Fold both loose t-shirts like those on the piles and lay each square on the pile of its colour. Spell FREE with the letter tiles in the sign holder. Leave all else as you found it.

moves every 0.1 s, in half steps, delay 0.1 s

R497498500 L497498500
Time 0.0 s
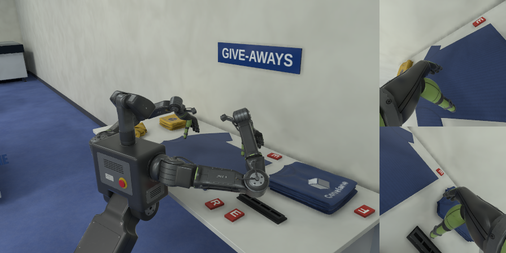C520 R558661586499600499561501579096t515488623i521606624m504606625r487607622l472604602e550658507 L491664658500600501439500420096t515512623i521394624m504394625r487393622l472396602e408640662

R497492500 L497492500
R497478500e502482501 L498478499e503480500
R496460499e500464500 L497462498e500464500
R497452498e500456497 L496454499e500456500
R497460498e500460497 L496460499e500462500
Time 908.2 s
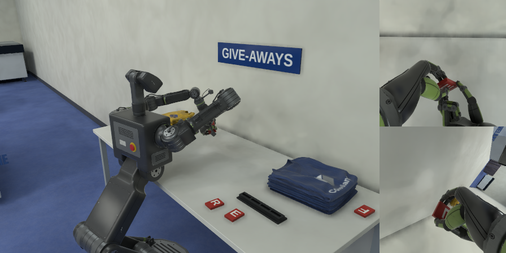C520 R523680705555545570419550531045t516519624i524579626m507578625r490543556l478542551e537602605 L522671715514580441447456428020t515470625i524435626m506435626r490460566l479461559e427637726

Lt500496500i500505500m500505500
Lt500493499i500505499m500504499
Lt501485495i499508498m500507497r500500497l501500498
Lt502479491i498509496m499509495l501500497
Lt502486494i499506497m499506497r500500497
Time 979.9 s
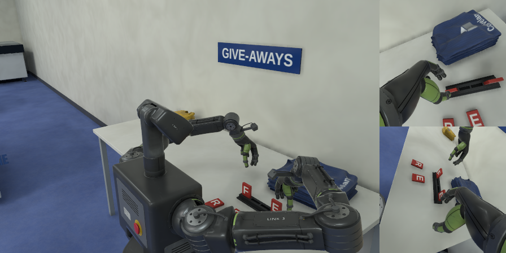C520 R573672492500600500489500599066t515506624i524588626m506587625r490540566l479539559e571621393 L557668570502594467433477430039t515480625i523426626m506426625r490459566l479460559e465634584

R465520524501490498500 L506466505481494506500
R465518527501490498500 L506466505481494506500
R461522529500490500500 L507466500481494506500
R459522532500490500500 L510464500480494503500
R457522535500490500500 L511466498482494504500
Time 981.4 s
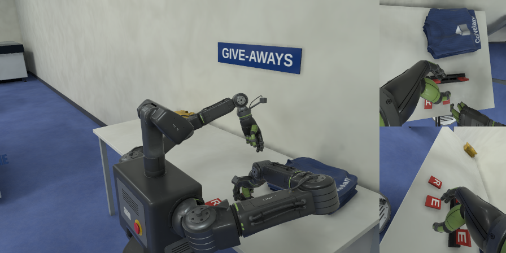C520 R541690522500600499463501593066t515506624i524588626m506587625r490540566l479539559e575622429 L564648569500566425449436443039t515480625i523426626m506426625r490459566l479460559e481627575

R459510542502494501500 L497498498500500500500
R459510542500494500500e486504557
R461510543500496500500e483504557
R462510544500496500500e480508557
R461510543502494501500
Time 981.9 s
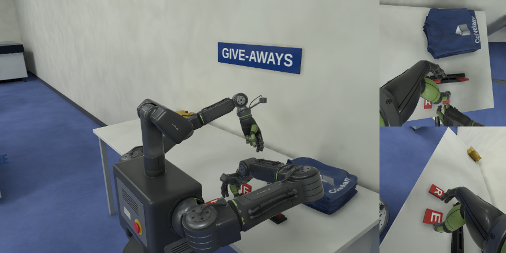C520 R530694534500600499458501591066t515506624i524588626m506587625r490540566l479539559e571624445 L564648569500566425449436443039t515480625i523426626m506426625r490459566l479460559e480627575

R462510542503494500500
R462512542501494498500
R465514541
R465518541500496500500
R465524541502496501500e470526550
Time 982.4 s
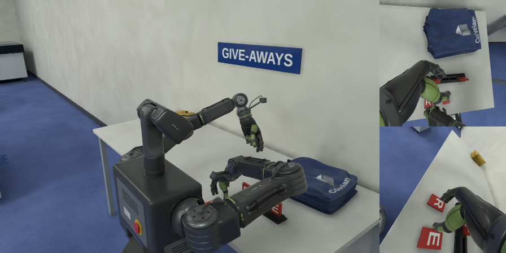C520 R520698546500600500454501589066t515506624i524588626m506587625r490540566l479539559e565628459 L564648569500566425449436443039t515480625i523426626m506426625r490459566l479460559e480627575

R465528541500496500500e470538547
R468528536501496498500e474548538
R474526528501496498500e479548532
R487514515e487532515
R495502504
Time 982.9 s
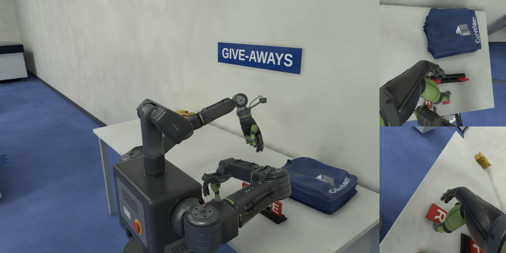C520 R512706556501600499450501587066t515506624i524588626m506587625r490540566l479539559e558638470 L564648569500566425449436443039t515480625i523426626m506426625r490459566l479460559e480627575

hold
hold
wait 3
R501498496 L499498494
hold
hold
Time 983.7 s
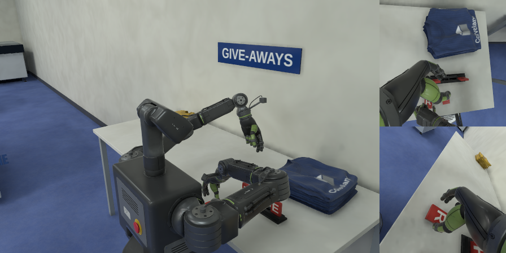C520 R512706557501600500450501587066t515506624i524588626m506587625r490540566l479539559e557639470 L564648569500566425449436443039t515480625i523426626m506426625r490459566l479460559e480627575

hold
R501508496
R502518494e500526500
R502524494e502538494
R500522493e502534494
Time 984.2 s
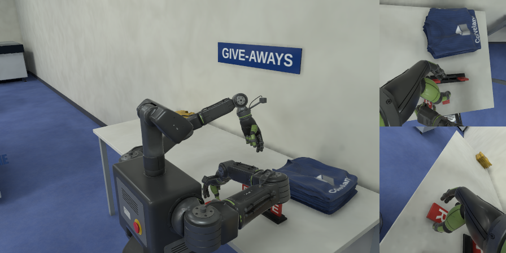C520 R512708556501600499450501587066t515506624i524588626m506587625r490540566l479539559e558641470 L564648569500566425449436443039t515480625i523426626m506426625r490459566l479460559e480627575

R499516494e500526497
R500510497e498522499
R498506499e496520502
R500506497e497518500
R500504497e498514499
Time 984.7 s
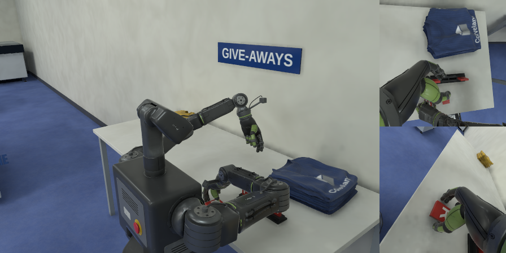C520 R512713556501600499450501587066t515506624i524588626m506587625r490540566l479539559e558648469 L564648569500566425449436443039t515480625i523426626m506426625r490459566l479460559e480627575

hold
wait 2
R500500497t500504500m500498500
R500500497502500501500t501513500i500495500m500494500r500500498l500500498e500516497
Rt501521499i499491500m500490499r500500497e499524494
R500500497t501523497i499489499m500489498r500500497l501500497
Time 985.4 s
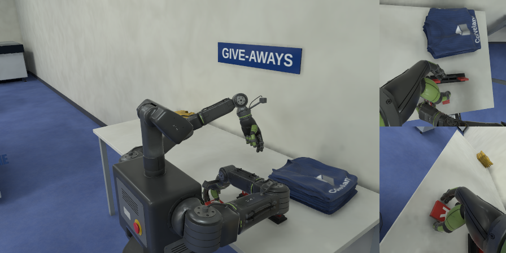C520 R512713556500600500450500587062t515509624i524586626m506585625r490540565l479539559e558651468 L564648569500566425449436443039t515480625i523426626m506426625r490459566l479460559e480627575

R500500497t500496500i500500499m500501501r500500502l500500502
Rt499491500i501502500m500503501r500500502l500500502
Rt499493500i501499500m500500501r500500502
Rt500495500m500498500r500500501l500500501
Rt500501500i500499500m500499500
